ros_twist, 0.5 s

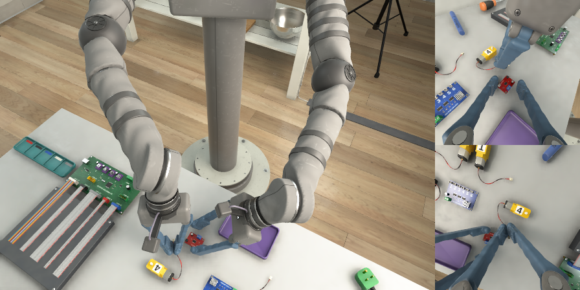R 728 -47 29, 20 3 -98, 17 -99 0, 0. L 696 9 22, 11 -73 -67, -99 -15 0, 45. Camera 957 89 724, -61 -8 -79, -11 99 -1

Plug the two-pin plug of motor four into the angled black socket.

right_twist: {linear: {x: 0.000, y: 0.000, z: 0.000}, angular: {x: 0.00, y: 0.00, z: 0.00}}
right_gripper: {position: 0.000}
left_twist: {linear: {x: 0.010, y: 0.003, z: 0.003}, angular: {x: 0.00, y: 0.00, z: -0.08}}
left_gripper: {position: 0.045}
